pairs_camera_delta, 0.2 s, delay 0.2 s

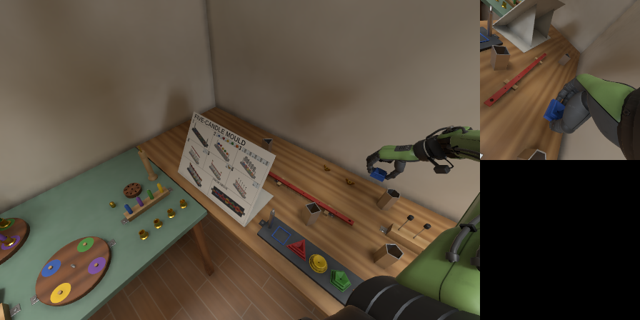R 501 44 702, 7 67 74, -74 -47 49, 38, tips 16 19 124, 24 72 126, 6 72 125, -10 43 55. Base. Camera 1471, 0 -72 -69

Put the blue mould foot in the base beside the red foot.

position x=-9 y=-15 z=-9 rotation rx=-0.7 ry=-2.7 rz=-1.5 grip=-15 thumb thumb_x=+1 thumb_y=+14 thumb_z=-2 index index_x=+0 index_y=-7 index_z=-1 middle middle_x=+0 middle_y=-7 middle_z=-2 ring ring_x=+0 ring_y=+0 ring_z=+0 | base forward=+0 left=+0 turn_left=+0.0
